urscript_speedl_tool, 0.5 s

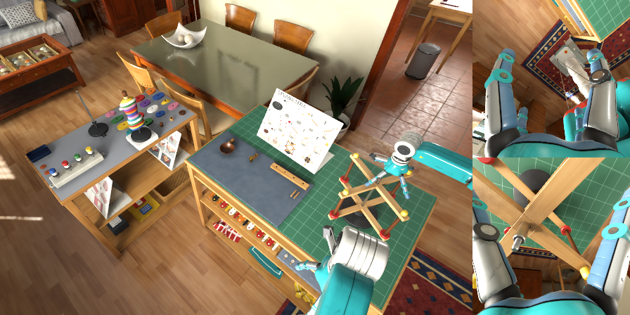R 602 885 639, 9 99 4, 94 -10 31, 126, tips 0 -104 101, 102 0 102, 0 102 102, -102 0 102. L 188 641 163, 0 100 0, 67 0 74, 126, tips 0 73 123, 73 0 123, 0 -73 123, -73 0 123. Base. Camera 1133, -2 76 65, 100 2 0

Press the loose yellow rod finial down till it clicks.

speedl(in_tool([-0.001, -0.003, 0.029, 0.00, 0.00, 0.00]), a=5) # right
rq_move(0) # right
set_thumb([0.000, 0.000, 0.000]) # right
set_index([0.000, 0.000, 0.000]) # right
set_middle([0.000, 0.000, 0.000]) # right
set_ring([0.000, 0.000, 0.000]) # right
speedl(in_tool([0.000, 0.000, 0.000, 0.00, 0.00, 0.00]), a=5) # left
rq_move(0) # left
set_thumb([0.000, 0.000, 0.000]) # left
set_index([0.000, 0.000, 0.000]) # left
set_middle([0.000, 0.000, 0.000]) # left
set_ring([0.000, 0.000, 0.000]) # left
set_base([0.000, 0.000, 0.000])
